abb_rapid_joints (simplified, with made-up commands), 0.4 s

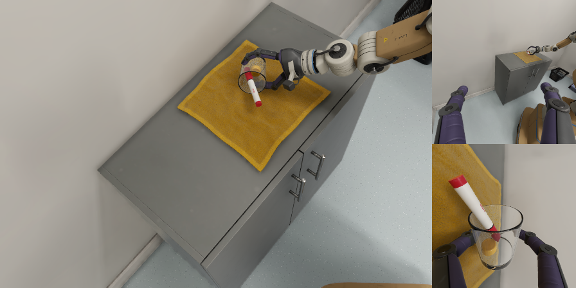R joints 11 89 -63 79 32 -2 111, 435 -692 78, 91 -19 -37, 32 -27 91, 62, tips 0 -52 146, 0 26 147. L joints 72 69 -34 87 -76 42 152, 444 312 336, 32 -87 -37, -91 -39 13, 126, tips 0 75 146, 0 -74 147. Torso joints 415. Camera 409 -43 908, 12 -46 -88, -99 -4 -11
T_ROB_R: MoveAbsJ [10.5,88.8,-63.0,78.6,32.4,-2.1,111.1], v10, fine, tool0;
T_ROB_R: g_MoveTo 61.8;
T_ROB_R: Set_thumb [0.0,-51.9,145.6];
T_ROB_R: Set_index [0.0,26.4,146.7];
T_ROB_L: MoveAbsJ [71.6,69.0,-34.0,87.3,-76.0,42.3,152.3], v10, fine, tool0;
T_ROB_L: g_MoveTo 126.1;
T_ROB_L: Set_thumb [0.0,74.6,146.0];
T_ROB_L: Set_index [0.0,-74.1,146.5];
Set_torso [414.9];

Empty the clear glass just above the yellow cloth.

T_ROB_R: MoveAbsJ [11.2,88.6,-62.5,80.3,31.2,-3.6,95.9], v30, fine, tool0;
T_ROB_R: g_MoveTo 46.8;
T_ROB_R: Set_thumb [0.0,-25.6,143.7];
T_ROB_R: Set_index [0.0,-9.5,130.7];
